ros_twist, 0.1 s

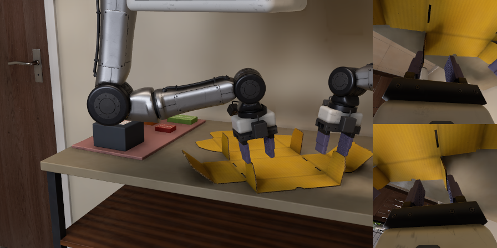R 333 -159 85, -11 11 -99, 70 -70 -16, 51. L 192 -19 86, 12 -12 -98, 70 -70 17, 50. Base. Camera -751 -428 451, 80 53 -27, 55 -84 0

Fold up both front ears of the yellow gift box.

right_twist: {linear: {x: -0.083, y: 0.087, z: -0.055}, angular: {x: 0.24, y: 0.21, z: 0.07}}
right_gripper: {position: 0.050}
left_twist: {linear: {x: 0.082, y: -0.086, z: -0.058}, angular: {x: -0.28, y: -0.19, z: 0.00}}
left_gripper: {position: 0.050}
cmd_vel: {linear: {x: 0.000, y: 0.000}, angular: {z: 0.00}}
